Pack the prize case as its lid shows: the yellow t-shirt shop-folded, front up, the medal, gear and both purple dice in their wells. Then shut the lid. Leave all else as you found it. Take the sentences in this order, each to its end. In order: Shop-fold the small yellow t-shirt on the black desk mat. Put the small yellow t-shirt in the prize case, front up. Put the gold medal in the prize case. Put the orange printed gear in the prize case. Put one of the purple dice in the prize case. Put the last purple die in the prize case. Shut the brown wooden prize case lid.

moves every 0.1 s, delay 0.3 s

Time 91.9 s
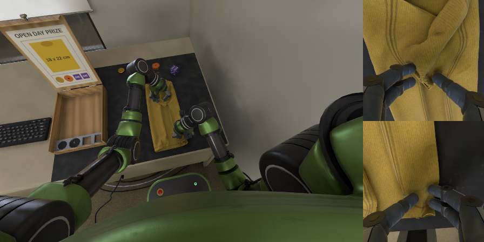C564 R501684317500600501598500521013t500484645i512515646m488515646e555653247 L470679371500600500600500496032t500526646i512476647m488476646e446637286 E488564

hold
L500499499500501500500
hold
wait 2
L500499499499500500500
Rt500500501
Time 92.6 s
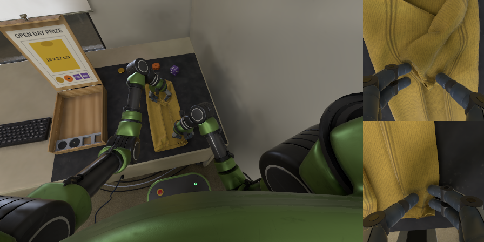C564 R501684317500600501598500521013t500484645i512515646m488515646e555653247 L470679371500600500600500495036t500527646i512474647m488474646e446637287 E488564

hold
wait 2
L500498500500499500500
Rt500500499 L500496500500497500500
L500494501500496500500
L499493501500495500500
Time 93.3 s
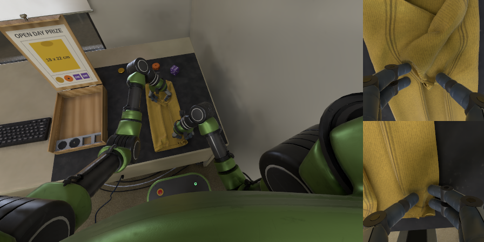C564 R501684317500600501598500521013t500484646i512515647m488515646e555653247 L470679371500600499600500495036t500527646i512474647m488474646e446637287 E488564

L499491501500495500500
L499489502501495500500
L499486502501495500500
L499485503500495500500
L498484503500495500500
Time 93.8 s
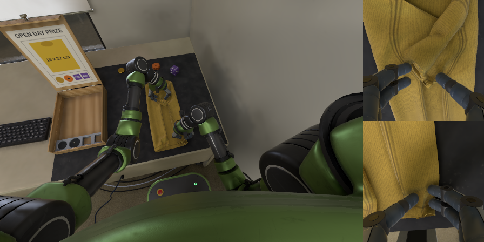C564 R501684317500600500598500521013t500484645i512515647m488515646e555653247 L470677372500600499600500501036t500527646i512474647m488474646e446637287 E488564

L498482504500495500500
L498481504500495500500
L498480504500495500500
L499483503500496500500
L499486502500496500500
